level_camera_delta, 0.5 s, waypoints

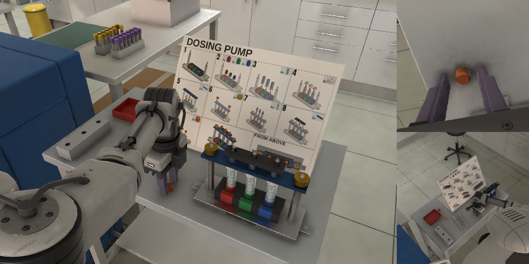R -77 557 528, 0 100 -1, 47 0 88, 34. Base. Camera 579, -1 61 79, 100 1 0

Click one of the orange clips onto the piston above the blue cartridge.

R500504500500500500466
